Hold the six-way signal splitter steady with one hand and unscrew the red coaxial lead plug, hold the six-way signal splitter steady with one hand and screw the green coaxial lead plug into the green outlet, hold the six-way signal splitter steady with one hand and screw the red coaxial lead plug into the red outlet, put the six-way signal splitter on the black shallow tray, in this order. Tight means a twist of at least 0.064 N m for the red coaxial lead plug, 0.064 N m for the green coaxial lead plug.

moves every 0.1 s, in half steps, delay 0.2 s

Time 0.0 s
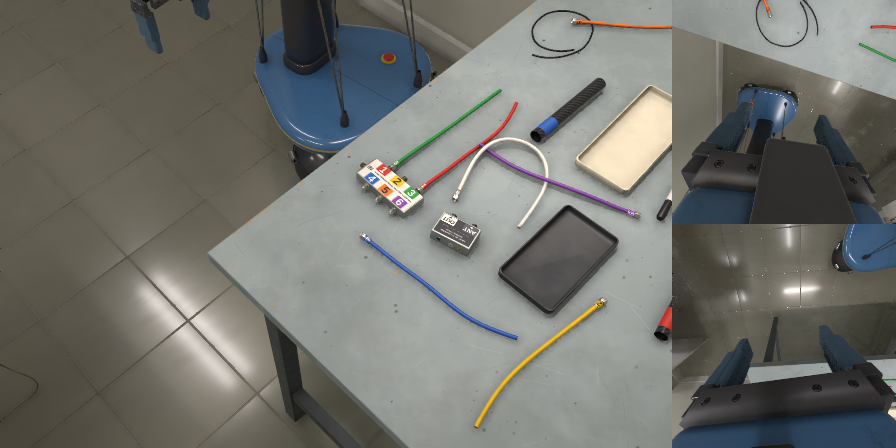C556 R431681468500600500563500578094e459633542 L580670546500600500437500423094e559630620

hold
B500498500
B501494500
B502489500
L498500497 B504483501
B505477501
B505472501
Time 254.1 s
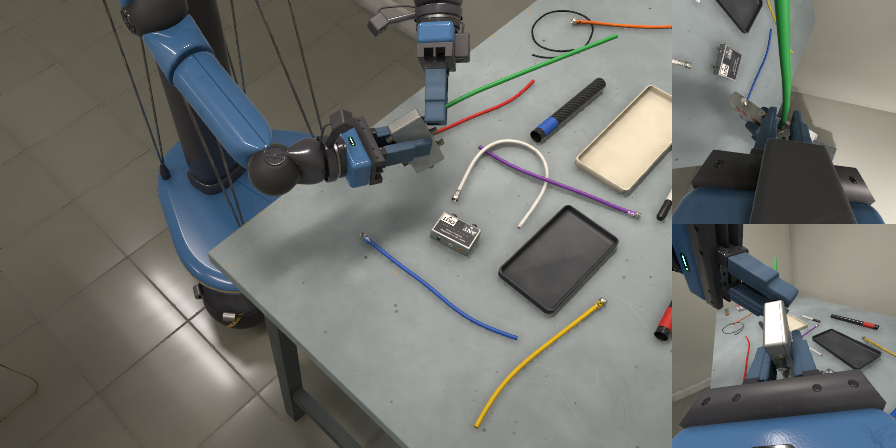C556 R529690418595507531532495405024e426664461 L531680416499561421481422440021e496661534

L502508511585458528500
L499504510580462527500
L496500512568468523500
L495496511550476517500
L497496507524488508500
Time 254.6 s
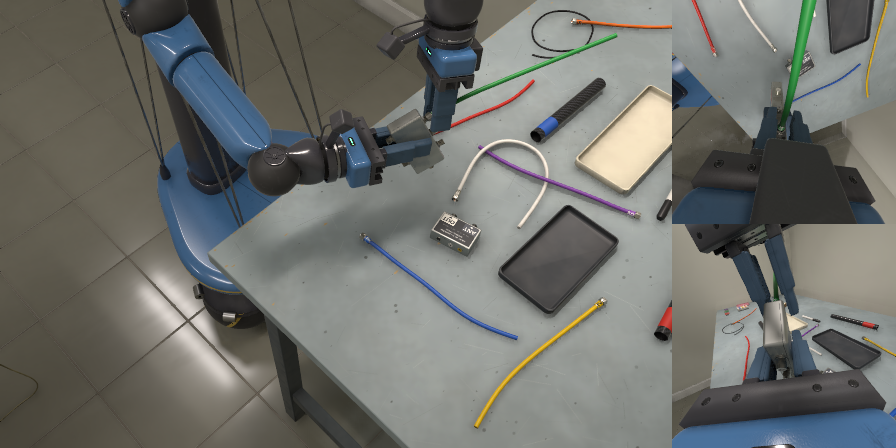C556 R529690418595507531532495405024e426664461 L532682419496599485526487404021e505644503

hold
L499498503500500500500
hold
L500500500
hold
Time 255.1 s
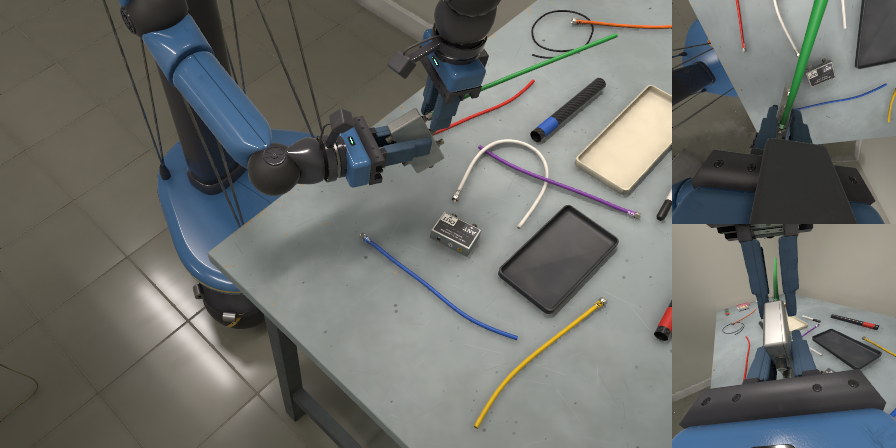C556 R529690419595507531532495405024e426664461 L531682420491600501534504406021e508634493

L500500500500500500479
hold
hold
hold
hold
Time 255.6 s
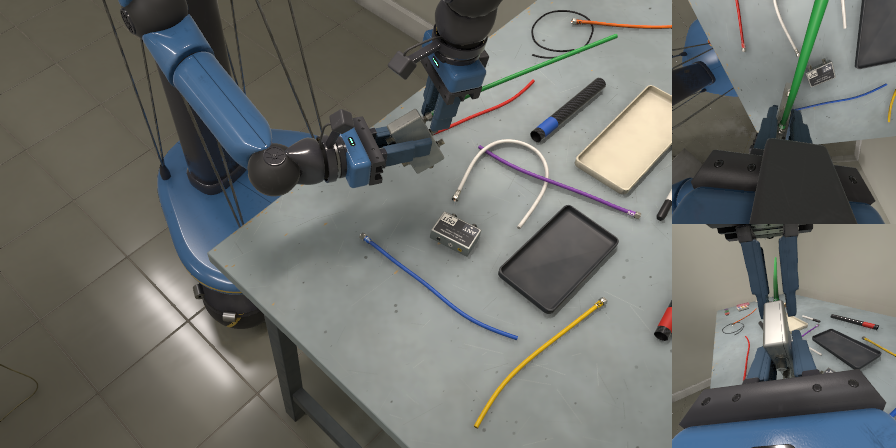C556 R529690418595507531532495405024e426664461 L532682420491600501534504406017e508634493

hold
L500500500494502499500
L500500500482508495500
L500500500469516489500
L500500500454524485500
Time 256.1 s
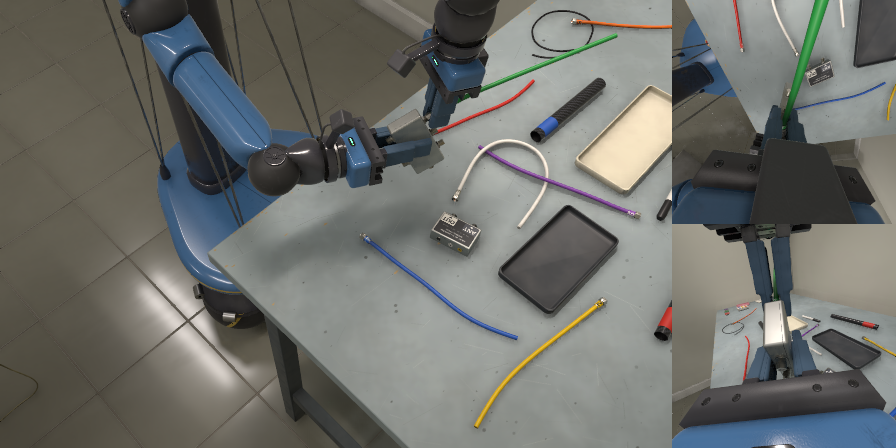C556 R529690418595507531532495405024e426664461 L532682420492600498533501405010e508634494

L501500497445528481500
L499500496442530481500
L501498494444532480500
L500498493442532478500
L500496493445528481500
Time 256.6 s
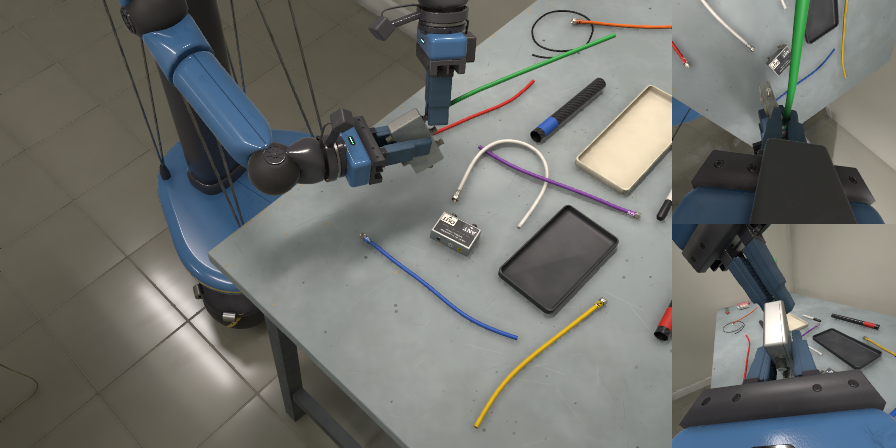C556 R529690419595508532532495405024e426664461 L532682418502588452506452413010e502652514

L498494494456522484500
L497494495464518485500
L498496497468518488500
L498498497469518489500
L498496497469516489500
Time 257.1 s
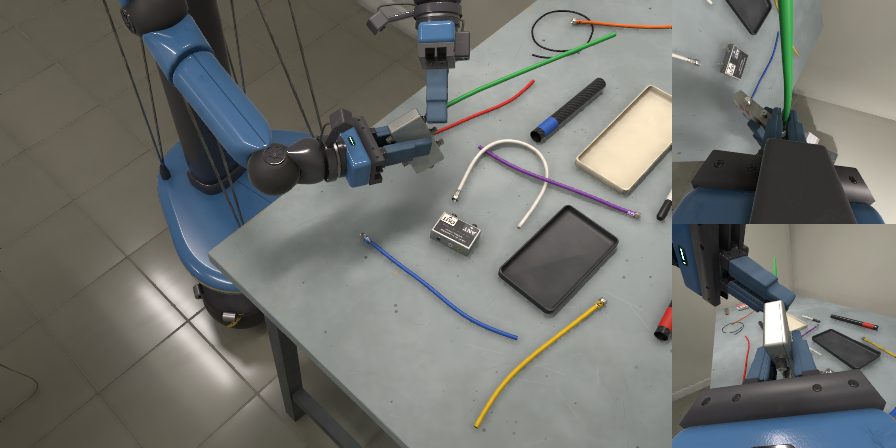C556 R529690418595507531532495405024e426664461 L532680417499558419479420443010e496661533

L499496498472514490500
L498496501484508494500
R500498500504500499500 L498498501494502499500
hold
hold
